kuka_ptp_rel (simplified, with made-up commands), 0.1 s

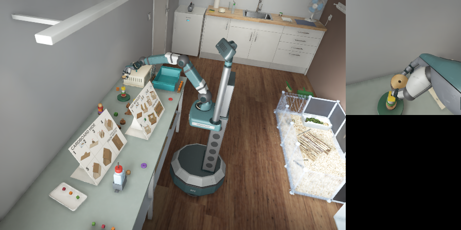R joints 7 34 76 24 45, 785 -59 1006, 34 39 -86, 74 -67 0, 27, tips 15 17 125, 15 73 125, 7 45 62. Torso joints 514. Base. Camera -3 1747 2074, 14 -79 -60, -97 -23 8

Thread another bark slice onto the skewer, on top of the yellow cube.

PTP_REL {A1 -0.23, A2 0.77, A3 -0.98, A4 0.29, A5 -0.38}
GRIP(11.7)
